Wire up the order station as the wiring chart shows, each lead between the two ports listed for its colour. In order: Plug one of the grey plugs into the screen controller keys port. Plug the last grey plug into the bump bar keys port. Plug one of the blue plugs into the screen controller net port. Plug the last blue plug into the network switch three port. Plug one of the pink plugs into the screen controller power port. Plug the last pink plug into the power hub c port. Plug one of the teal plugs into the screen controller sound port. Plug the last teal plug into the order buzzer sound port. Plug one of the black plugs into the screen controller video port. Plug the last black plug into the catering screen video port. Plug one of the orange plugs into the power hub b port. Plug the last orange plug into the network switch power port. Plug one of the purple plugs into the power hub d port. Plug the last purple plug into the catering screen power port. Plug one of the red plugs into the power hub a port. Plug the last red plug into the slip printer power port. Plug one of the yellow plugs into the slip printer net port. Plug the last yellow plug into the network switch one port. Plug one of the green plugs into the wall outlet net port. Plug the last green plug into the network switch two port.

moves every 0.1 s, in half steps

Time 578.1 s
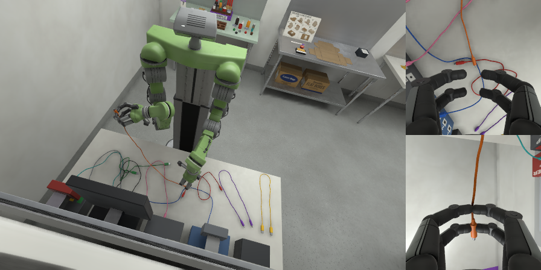C554 R421688406406533503496500400000t519492631i518505630m482511629r482490629e470734440 L517747351497600503557500582023t519520631i518481630m482481631r482519630e544711417

R487522511 L434488531505490509500
R496508504 L460494520503494506500
L481496510
R502498502
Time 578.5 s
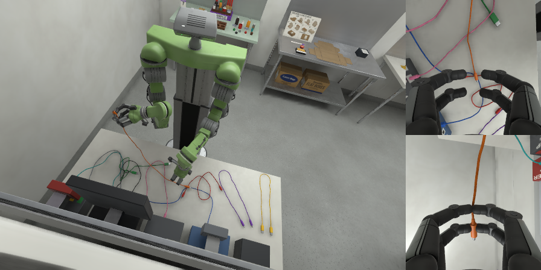C554 R419691407406534502498499400000t519492631i518505630m482511629r482490629e468736443 L506745355493600505552500585023t519520631i518481630m482481631r482519630e541710417

hold
hold
hold
L502500502
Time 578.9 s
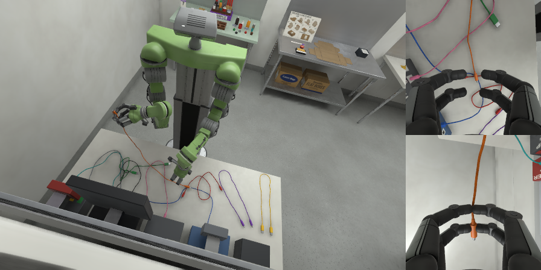C554 R419691407406534502498499400000t519492631i518505630m482511629r482490629e469736443 L506745355493600505552500585023t519520631i518481630m482481631r482519630e542710417

hold
R502498500
hold
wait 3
R493498507
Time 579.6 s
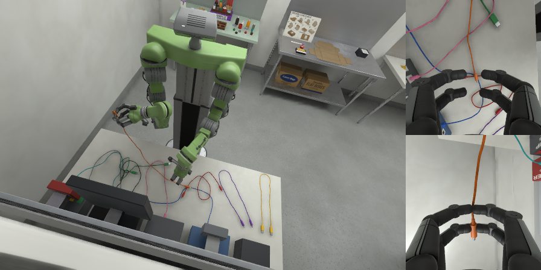C554 R419691407406534502498499400000t519492631i518505630m482511629r482490629e469736443 L506745355493600505552500585023t519520631i518481630m482481631r482519630e542710417

R483498512
R468496519
R453496525
R446494530
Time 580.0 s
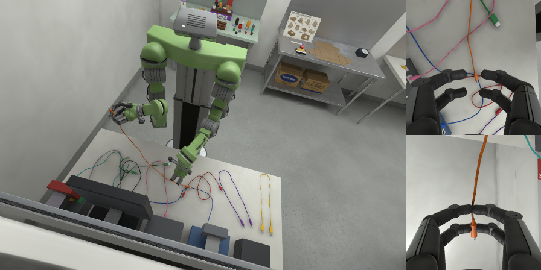C554 R413690410406534502498499400000t519492631i518505630m482511629r482490629e466737444 L506745355493600505552500585023t519520631i518481630m482481631r482519630e542710417

R444494532
R442494534
R444494532
R446492530502500500500
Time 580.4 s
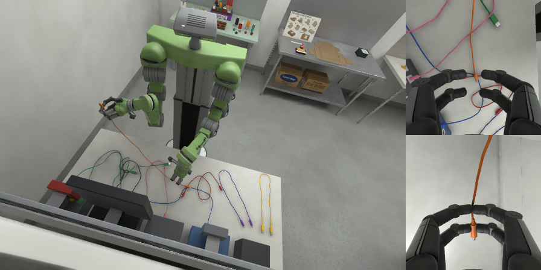C554 R400689416406535502498499400000t519492631i518505630m482511629r482490629e460738446 L506745355493600505552500585023t519520631i518481630m482481631r482519630e542710417

R451494529
R461494524
R476496515
hold
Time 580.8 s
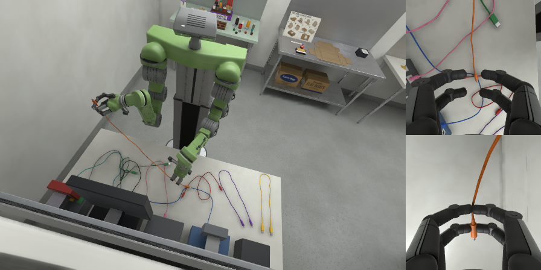C554 R392688421406535502498500400000t519492631i518505630m482511629r482490629e456738447 L506745355493600505552500585023t519520631i518481630m482481631r482519630e542710417

R500498504
hold
hold
hold
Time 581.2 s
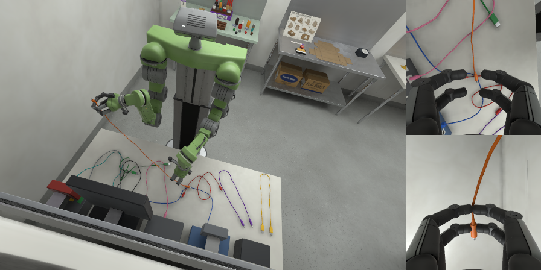C554 R392688421406534502498500400000t519492631i518505630m482511629r482490629e456738447 L506745355493600505552500585023t519520631i518481630m482481631r482519630e542710417

hold
hold
hold
hold
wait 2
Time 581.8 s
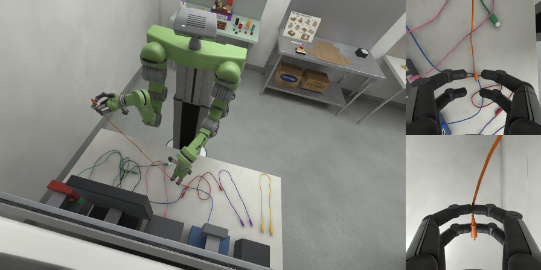C554 R392688421406534502498500400000t519492631i518505630m482511629r482490629e456738447 L506745355493600505552500585023t519520631i518481630m482481631r482519630e542710417

R495500506
R487500509
R476498515
R466498520
